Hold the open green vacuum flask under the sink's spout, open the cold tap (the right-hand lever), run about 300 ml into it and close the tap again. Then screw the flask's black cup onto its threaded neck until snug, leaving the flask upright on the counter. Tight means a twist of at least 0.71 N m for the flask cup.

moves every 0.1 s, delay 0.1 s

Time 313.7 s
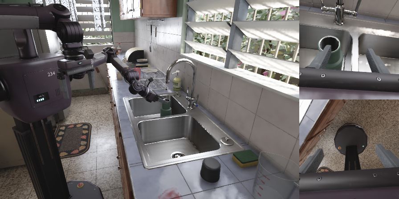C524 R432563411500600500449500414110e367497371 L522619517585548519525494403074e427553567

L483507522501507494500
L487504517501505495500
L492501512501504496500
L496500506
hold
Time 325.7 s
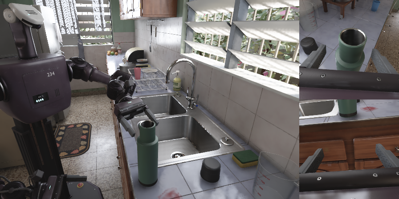C524 R440643367594525525525500403110e324573329 L495587387558542431423501436095e463591504

L517499536501496501500
L532502534502495501500
L540505531502494502500
L542507527502493502500
L540514517502493502500
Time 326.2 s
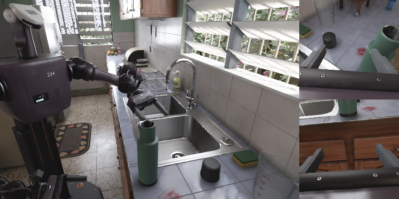C524 R440643367593526525525500403110e325573329 L509589405563546438430500429095e462589517

L537522505501494502500
L535530494501495501500e501503491
L534535487501495501500
L532536484501495501500
L530536483501496501500
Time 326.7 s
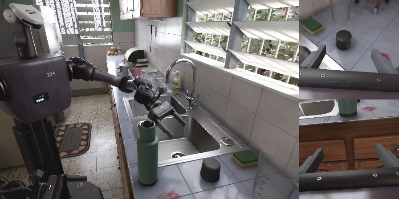C524 R440643367594526525525500403110e325573329 L530604403568550446438500422095e462590515

L529534485501496501500
L527531486501496501500
L521524488501497501500
L513515492
L505506497500499500500
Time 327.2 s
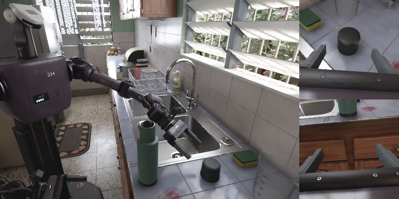C524 R440643367593526525525500403110e324573329 L545621396570553452443501418095e463593501

L500501500
hold
hold
hold
hold
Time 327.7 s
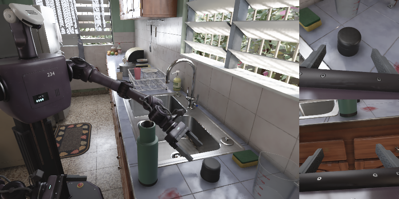C524 R440643367594525525525500403110e324573329 L546623395570553453444501417095e463593499

L500499501
L500498502
hold
hold
hold
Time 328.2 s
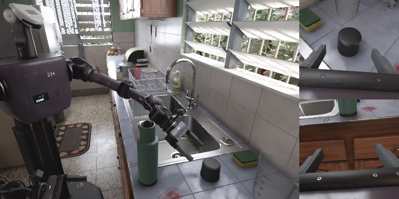C524 R440643367594525525525500403110e324573329 L546622395570553452444501417095e463593499

L505504497500500500497
L512509493
L520515487e501493471
L527519482e500489458
L527519481
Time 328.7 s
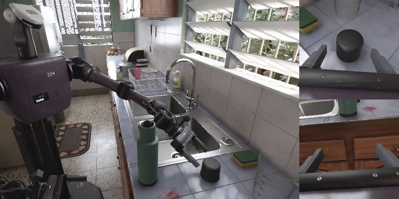C524 R440643367594526525525500403110e325573329 L553628390570553452443501418092e463591492

L522516485499500500500
L514509491
L506504497
L501501500500500499500
R500499502
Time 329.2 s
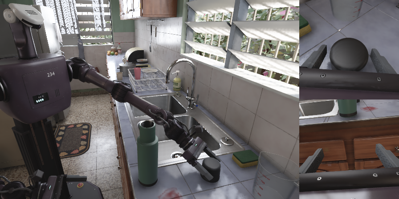C524 R440643367594525525525500403110e324573329 L563635384570553452443500418092e460586472

hold
hold
hold
hold
L498498503
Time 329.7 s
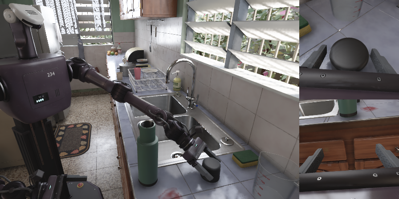C524 R440643367594525525525500403110e324573329 L563635384570553452443500418092e460586471

L498498504
hold
hold
hold
L497499502500500500460
